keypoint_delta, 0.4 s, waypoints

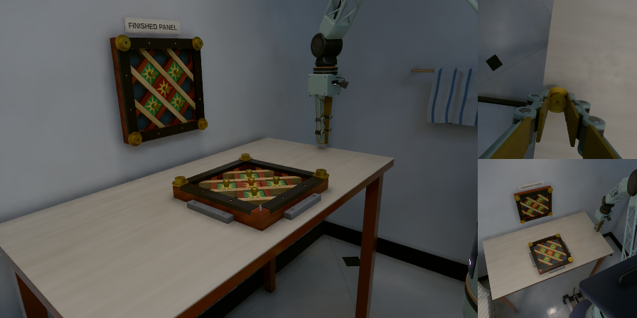R 319 309 1285, 0 100 0, -66 0 -75, 25. Base. Camera 359, -1 29 96, 100 3 0

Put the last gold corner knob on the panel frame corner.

R479438460482499482517499517 B500500500
